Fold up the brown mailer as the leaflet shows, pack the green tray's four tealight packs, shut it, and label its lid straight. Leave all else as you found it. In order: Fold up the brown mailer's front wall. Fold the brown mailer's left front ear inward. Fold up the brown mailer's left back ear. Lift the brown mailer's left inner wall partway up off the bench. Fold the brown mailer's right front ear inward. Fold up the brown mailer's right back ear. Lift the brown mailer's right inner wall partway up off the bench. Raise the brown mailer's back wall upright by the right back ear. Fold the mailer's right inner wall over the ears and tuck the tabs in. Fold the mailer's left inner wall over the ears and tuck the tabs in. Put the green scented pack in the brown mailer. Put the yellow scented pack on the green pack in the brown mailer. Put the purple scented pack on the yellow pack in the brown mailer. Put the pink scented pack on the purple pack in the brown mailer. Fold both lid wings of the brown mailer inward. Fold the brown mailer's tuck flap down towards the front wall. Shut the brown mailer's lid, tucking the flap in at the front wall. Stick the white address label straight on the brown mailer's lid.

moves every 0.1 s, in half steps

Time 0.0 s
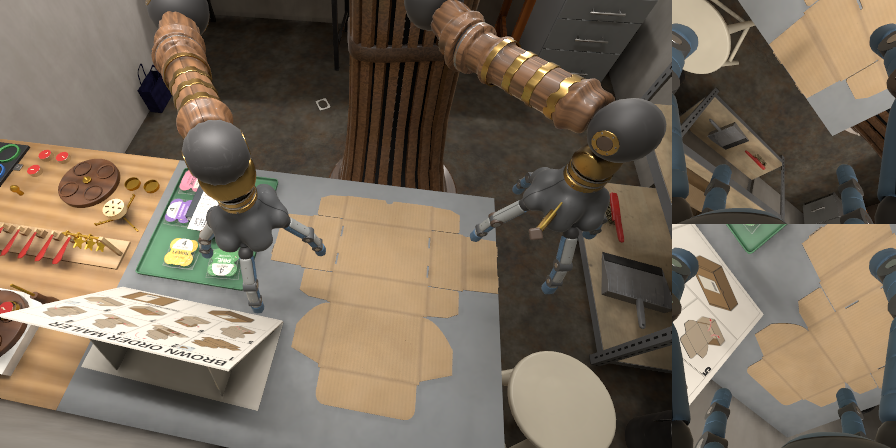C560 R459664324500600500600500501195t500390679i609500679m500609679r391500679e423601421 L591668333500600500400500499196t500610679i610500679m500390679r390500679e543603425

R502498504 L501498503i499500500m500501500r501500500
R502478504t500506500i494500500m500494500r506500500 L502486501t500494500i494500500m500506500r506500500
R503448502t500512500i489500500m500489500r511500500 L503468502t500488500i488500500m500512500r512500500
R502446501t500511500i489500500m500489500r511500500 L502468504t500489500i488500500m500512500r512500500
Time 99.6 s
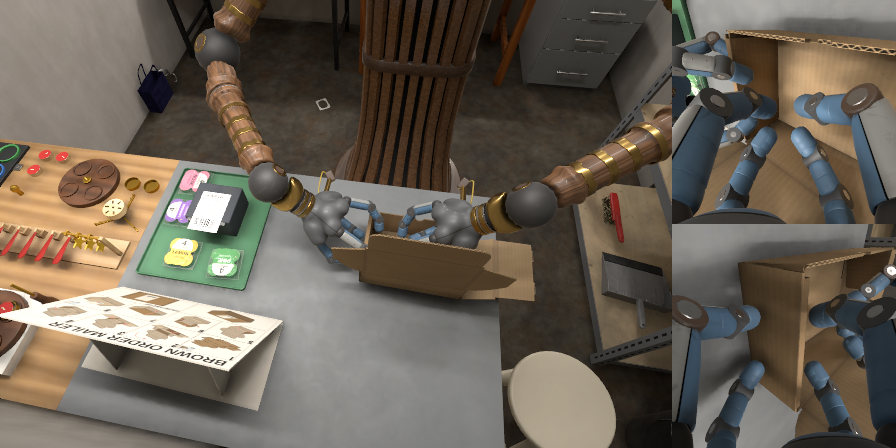C560 R510704349573567485532448421071t500455679i546500679m500546679r455500679e420648456 L537695343436576513567546559036t500529678i526500678m500473678r474500678e668606381

R489468503495500481500i499500500 L567424487495500476500e521398484
R488482505495500472500 L574436487497502477500e524412495
R488496505494500467500 L586456482497502480500e528434507
R491506504493500468500 L593474481498500483500e530450512
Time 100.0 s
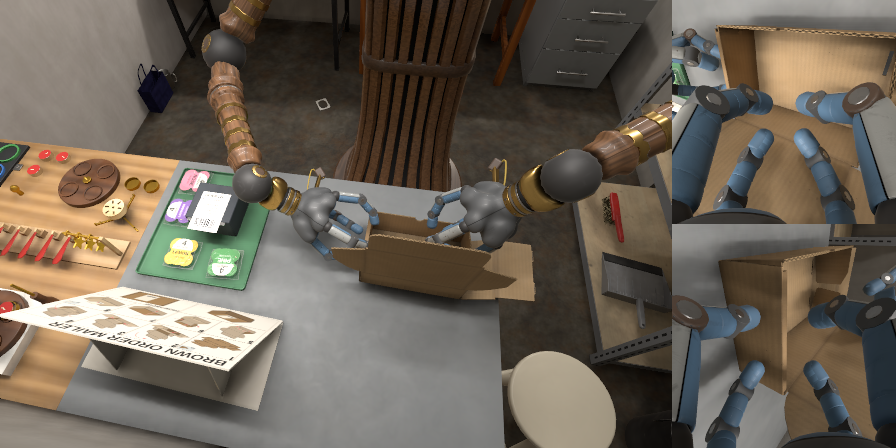C560 R508699349584552483522439423070t500455679i545500679m500545679r455500679e424654463 L553682340450586510574536557040t500530679i529500679m500471679r471500678e675585381

R495504502495500481500 L599486480499500486500e535464520
L599494480498502487500e532474520
L600494478498500487500
R501500503 L599494480499500486500
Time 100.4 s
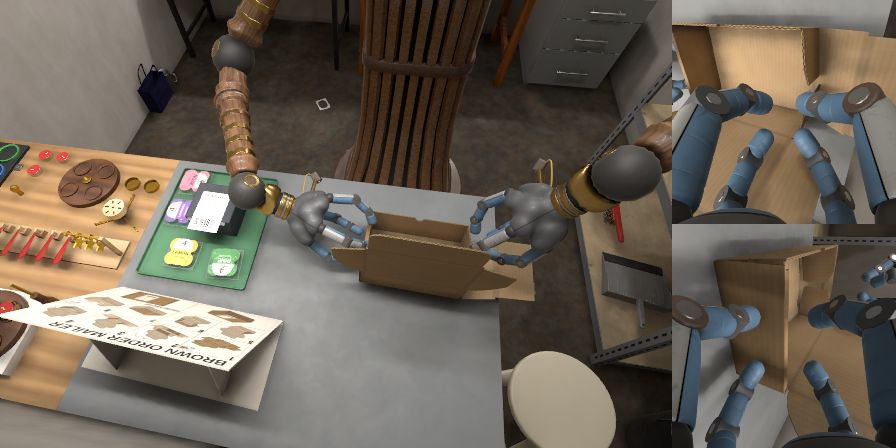C560 R508699349588544482516436425070t500455679i545500679m500545679r455500679e426658464 L576680335459591508577530557040t500530679i529500679m500471679r471500678e684578386

L597492479497500485500e527476522
L583494483498500487500e517474514
L546496492
L513500501499500497500
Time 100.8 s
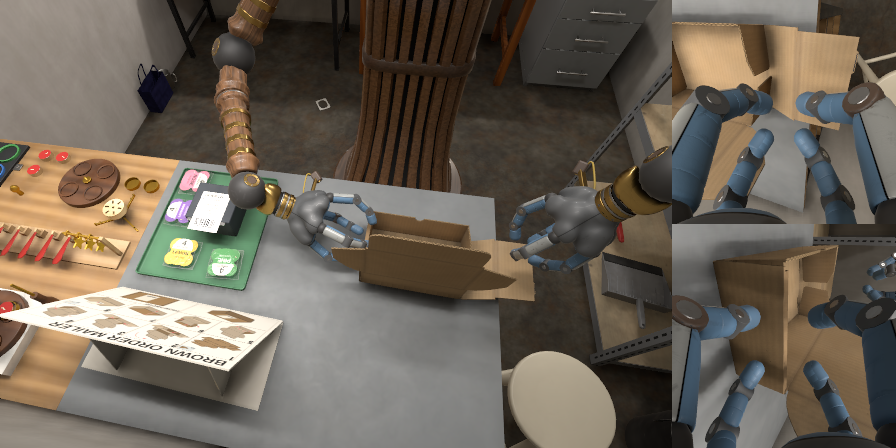C560 R508699349588544482516436425070t500455679i545500679m500545679r455500679e427657464 L593679331466594507579524556040t500530679i529500679m500471679r471500679e689573391

hold
hold
hold
hold
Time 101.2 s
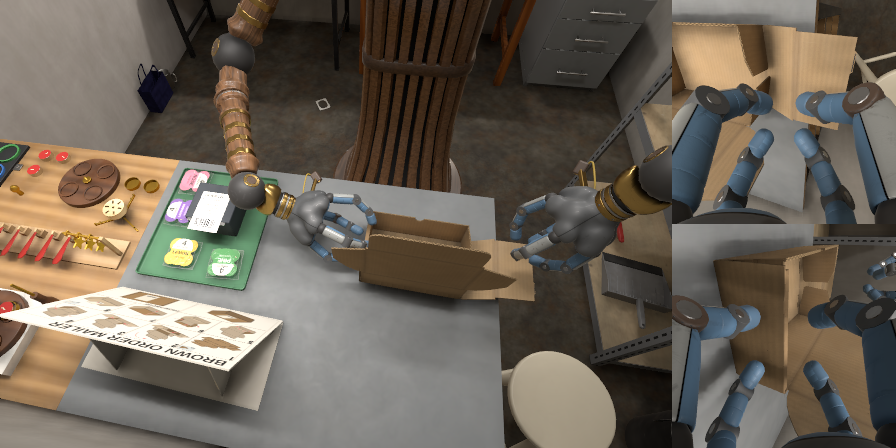C560 R508699349588544482516436425070t500455679i545500679m500545679r455500679e427657464 L593679331467594507579524556040t500530679i529500679m500471679r471500679e689573391

R498500503
R497500505
hold
hold
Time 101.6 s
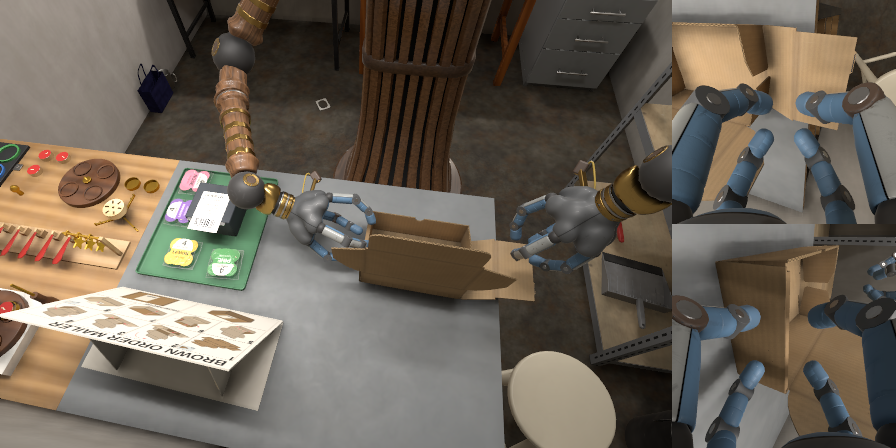C560 R507699349588544482516436425070t500455679i545500679m500545679r455500679e427657465 L593679331467594507579524556040t500530679i529500679m500471679r471500679e689573391

R502500501i499500500r501500500 L536516493502500513500
Rt500506500i493500500m500494500r507500500 L575534485506500526500
R506500501t500511500i488500500m500489500r512500500 L594544484506500533500e551606568
R507500499t500511500i488500500m500489500r512500500 L591544485506500533500e530604556
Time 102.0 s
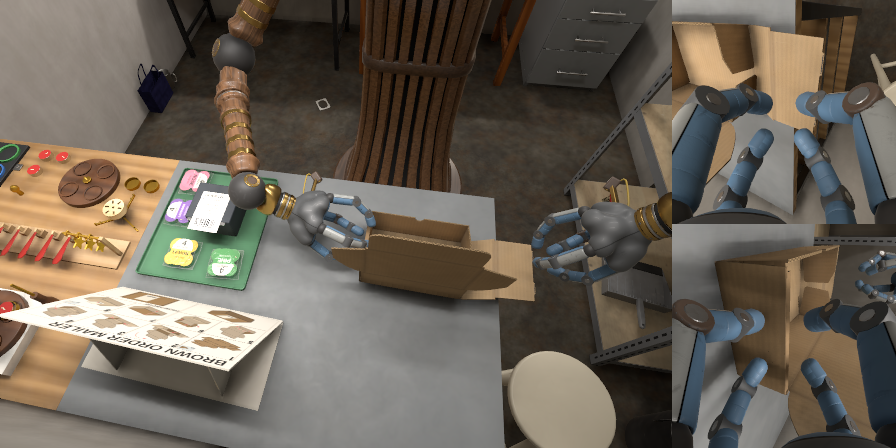C560 R508700349588544482516436425056t500463679i538500679m500538679r462500679e427657465 L608686328449586510573536557040t500530679i529500679m500470679r471500679e697588401

R503502499t500503499i495500498m500495498r506500498 L577548486506500533500e513602546
R500504500t500513495i480500491m500481492r520500491 L559554490505498532500e496600532
R499510502t500523489i467500482m500467483r533500482 L537566496506500531500e476600518
R499516502t500529485i461500476m500461477r539500476 L521574500506500531500e459600507
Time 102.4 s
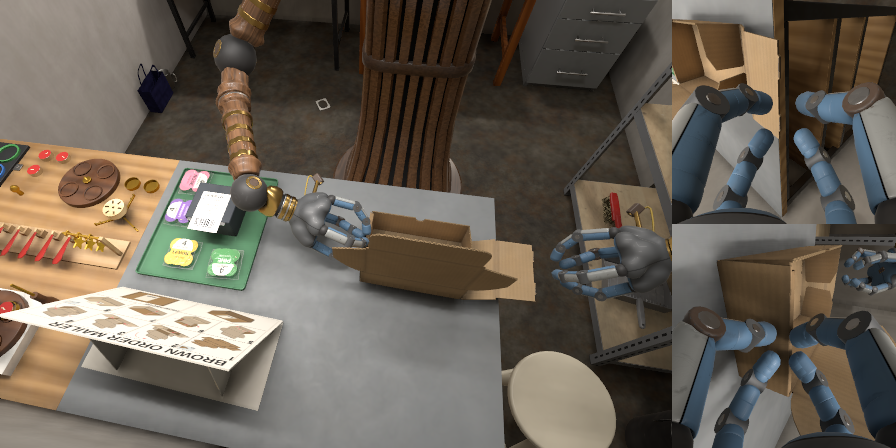C560 R508700349588544481516436425016t500481671i517502671m502517670r488500668e428658464 L619699326429569514562551559040t500530679i529500679m500470679r471500679e698610410

R499522502t500491505i512499507m500513507r487500507 L510582503506500531500e445598496
R498530503502498501500t500482510m498519511 L504580505505500528500e438588488
R500526500i521496511 L498550503505498516500
Ri512494505 L497514501
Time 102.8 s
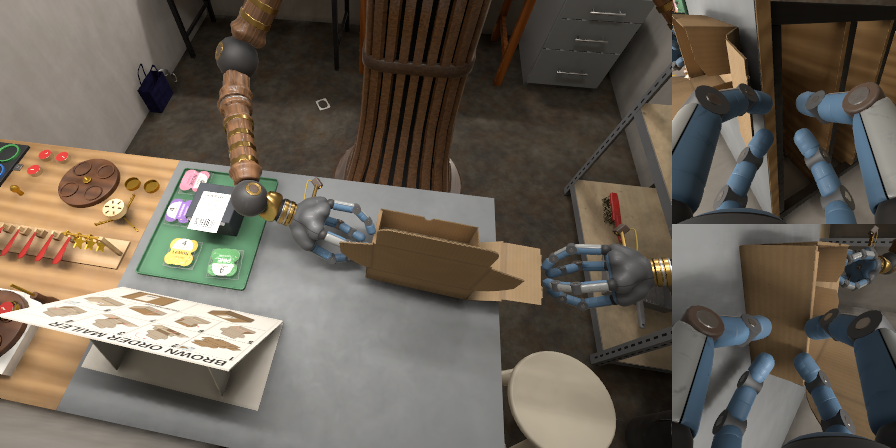C560 R508704348589543483516437424041t500469679i536507680m500529678r470500678e429658463 L620712326418555516552559562040t500530679i529500679m500470679r471500679e687627409

Ri504493502m500505502 L499496502
Ri500492501
Ri498491500
Ri495491499m500502501
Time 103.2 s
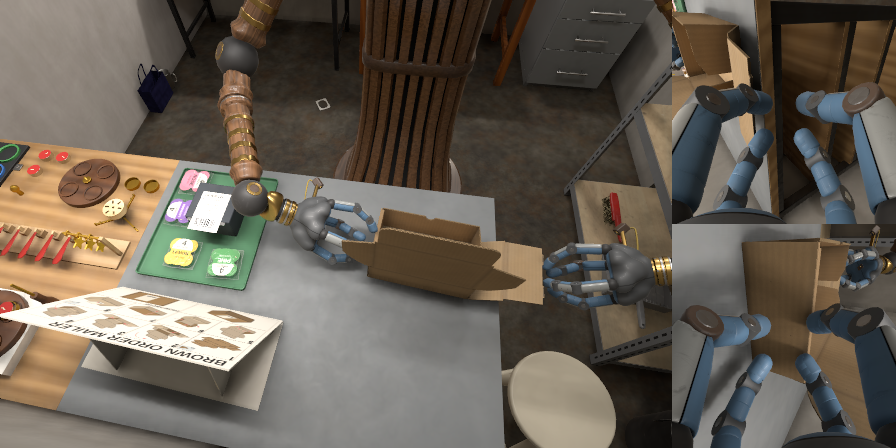C560 R508704349588543483516437424044t500468679i540505682m500531679r468500678e429658463 L620712327419556516552558562040t500530679i529500679m500470679r471500679e688627409

R501502503499500502500i494490498
Ri492489498
Ri491488497m500503501 L497496501
Ri489488496
Ri488488496
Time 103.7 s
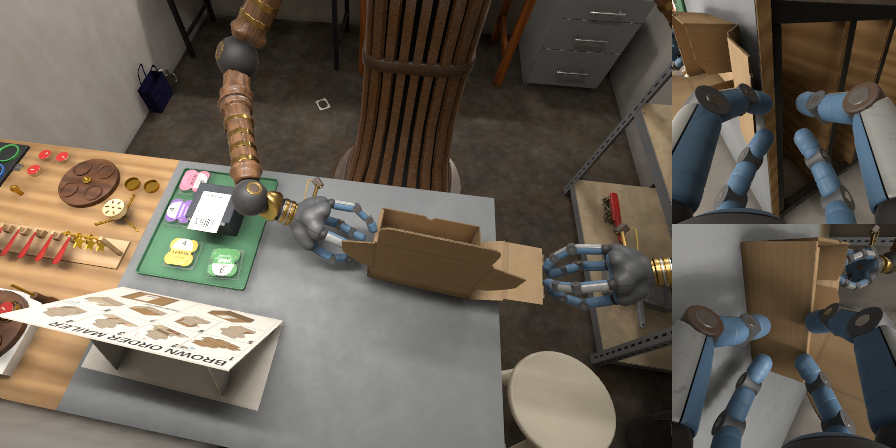C560 R508704349588543482516437424043t500468679i539503681m499531679r468500678e429658463 L620712326419556516553558562040t500530679i529500679m500470679r471500679e687627409

Ri487487495
Ri486487494 L501504498500504504500
Ri485486493m501504501 L500516491501510510500
Ri484486493 L485518494504510514500
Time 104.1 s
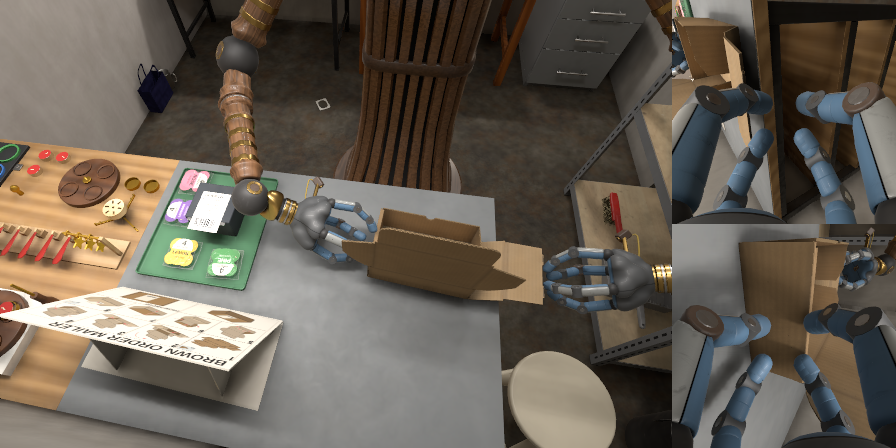C560 R509704349588543482516437424043t500468679i538503681m499530678r468500678e429659463 L620713326417553519552560560040t500530679i529500679m500470679r471500679e682629405

Ri483486493m502505502 L459514507505504516500
R498506503i482486492 L448498514504500514500
Ri481486492 L449478517e505504507
Ri480485491 L453462515e525488512
